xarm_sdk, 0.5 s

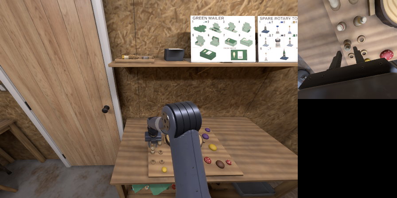R 500 117 104, 0 0 -100, 1 -100 0, 39. Base. Camera 32 153 760, 87 -1 -49, -1 -100 0
arm.set_servo_cartesian([500.3, 116.7, 104.3, 180.0, 0.2, 0.3])
arm.set_gripper_position(299)
base.move(0.0, 0.0, 0.0)

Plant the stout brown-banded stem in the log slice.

arm.set_servo_cartesian([502.8, 115.9, 66.0, 180.1, 0.3, 0.3])
base.move(-0.2, 0.2, 0.0)
